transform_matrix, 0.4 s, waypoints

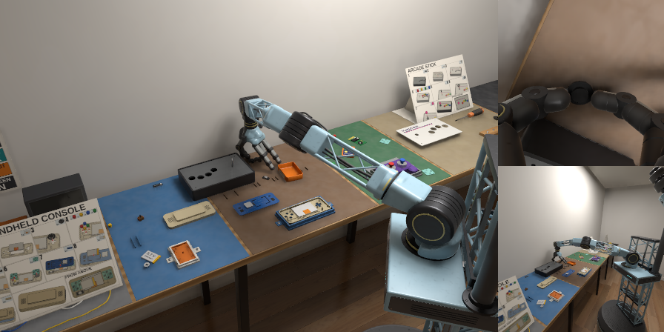R 790 -557 13, -1 -1 -100, -96 27 0, 22, tips 0 -24 158, 30 125 157, 0 21 160, -30 125 157. Base. Camera 273 1112 1115, 26 -80 -55, -96 -29 -3
matrix: -0.271 -0.963 -0.008 0.790 -0.963 0.271 -0.011 -0.557 0.013 0.005 -1.000 0.013; gripper: 0.022; thumb: 0.000 -0.024 0.158; index: 0.030 0.125 0.157; middle: 0.000 0.021 0.160; ring: -0.030 0.125 0.157
base: 0.000 0.000 0.000

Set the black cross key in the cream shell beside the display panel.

matrix: -0.269 -0.963 -0.012 0.790 -0.963 0.269 -0.017 -0.557 0.020 0.007 -1.000 0.013; gripper: 0.012; thumb: 0.000 -0.018 0.158; index: 0.030 0.124 0.157; middle: 0.000 0.017 0.160; ring: -0.030 0.124 0.157
